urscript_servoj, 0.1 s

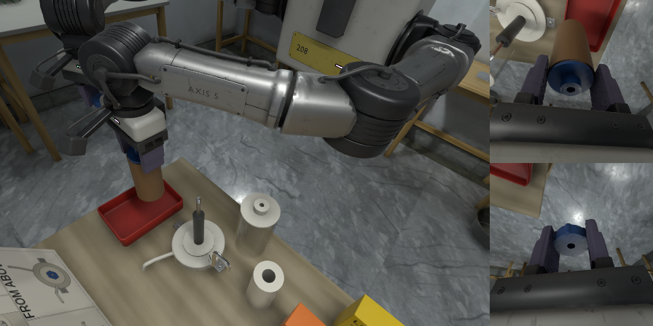R joints 91 42 -86 92 91 -94 -161, 573 -237 223, 0 0 -100, 50 -87 0, 35. L joints 93 2 -89 62 93 -92 60, 603 -52 225, 0 0 -100, 0 -100 0, 54. Torso joints 306. Camera 761 279 581, -57 -39 -72, -66 74 12
servoj([1.5832, 0.7359, -1.5008, 1.5973, 1.5824, -1.6475, -2.8046]) # right
rq_move(161) # right
servoj([1.6236, 0.0320, -1.5583, 1.0821, 1.6147, -1.6094, 1.0531]) # left
rq_move(110) # left
set_torso([0.306])

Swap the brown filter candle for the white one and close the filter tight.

servoj([1.5840, 0.7353, -1.5001, 1.5968, 1.5828, -1.6478, -2.8045]) # right
rq_move(255) # right
servoj([1.5692, -0.0692, -1.5764, 0.9440, 1.5737, -1.5625, 1.0149]) # left
rq_move(137) # left
